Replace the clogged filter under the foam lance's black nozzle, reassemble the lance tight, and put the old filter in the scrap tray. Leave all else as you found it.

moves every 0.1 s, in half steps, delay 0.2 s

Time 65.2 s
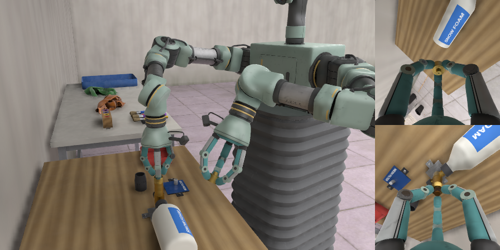C517 R477607477500600500419500441019t500482646i515509647m485509647e481523544 L515585427458587473515537592018t500519646i514493646m485493646e599542406

R502510504
R502496504
Rm499500500
hold
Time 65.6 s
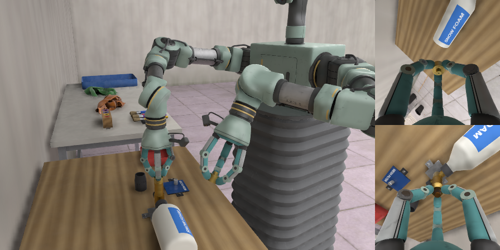C517 R477607477500600500419500441019t500482646i515509647m485509647e481524544 L515585427458587472515537592018t500519646i514493646m485493646e599542406

hold
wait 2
R500494504
R500490502
hold
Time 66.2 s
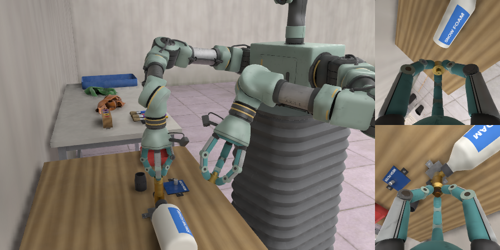C517 R477607477500600500419500441019t500482646i515509647m485509646e481523544 L515585427458587473515537592018t500519646i514493646m485493646e599542406

hold
R502496504
hold
hold
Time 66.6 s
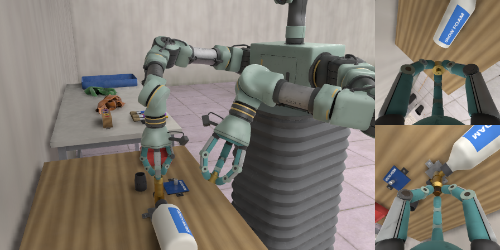C517 R477606477500600500419500441019t500482646i515509647m485509646e481523544 L515585427458587473515537592018t500519646i514493646m485493646e599542406

hold
Rt500504500i495497500m504498500
hold
Rt500504500i495497500m504498500
Rt500504500i495497499m504498500
Rt500499500i499499499m504498500
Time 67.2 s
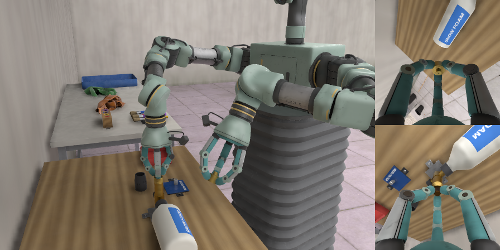C517 R477606477500600500419500441011t500486647i511507647m488507647e481523544 L515585427458587473515537592018t500519646i514493646m485493646e599542406

Rt500505498i492495496m507496497
Rt500516491i479488486m519489486
Rt500521488i474485480m524486481
Ri475485481
Rt500519489m523487483
hold
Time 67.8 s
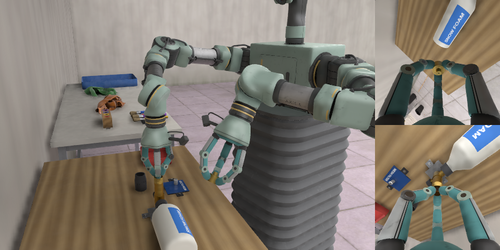C517 R477607477500600500419500441007t500488646i510506646m490505646e481523544 L515585427458587473515536592018t500519646i514493646m485493646e599542406

Lt500476486i476513484
hold
hold
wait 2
R502494504 Li476516484m526515483
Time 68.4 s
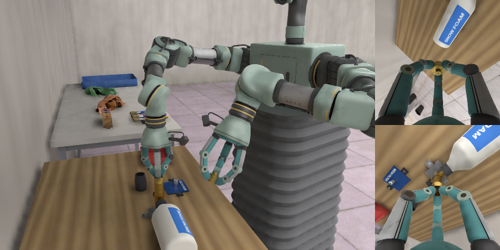C517 R477607477500600500419500441007t500488646i510506646m490505646e481523544 L515585427458587473515537592018t500518646i514492646m484495646e599542406

hold
hold
R504486504 Li476517483m527514482
R504480504
